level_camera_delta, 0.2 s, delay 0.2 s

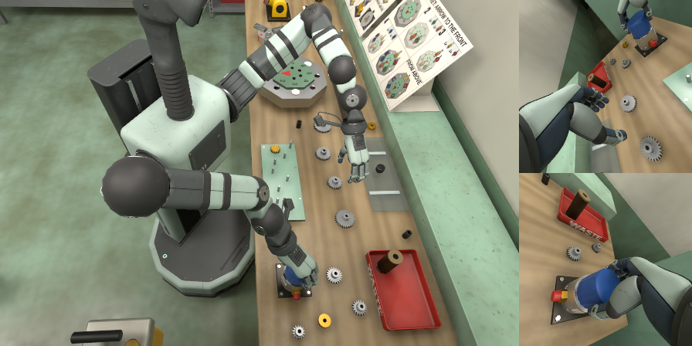R 123 748 223, 1 100 0, 79 -1 -61, 55, tips 6 5 104, 21 73 105, 3 74 105, -11 66 102. L 268 695 485, -1 100 0, -32 0 95, 56, tips 12 -5 104, 17 -73 105, 3 -74 105, -10 -74 102. Base. Camera 845, 3 83 56, 100 -4 0

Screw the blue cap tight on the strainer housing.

R501482501500500500522t506490500i498511500m500514499r500516499 L500500500500500500501t500500500i500500500m500500500r500500500 B500500500
